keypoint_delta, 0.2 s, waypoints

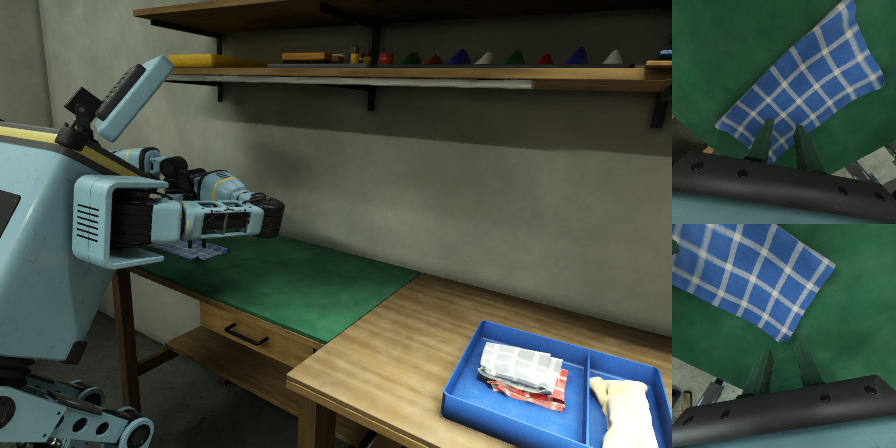R -420 450 1309, -1 100 8, 98 0 19, 32. L -529 438 1448, 3 100 -1, 11 -1 -99, 29. Base. Camera 513, 1 27 96, 100 -5 0

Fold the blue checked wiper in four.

R498502505501500502503500491 L518500503489501500518500499 B500500500
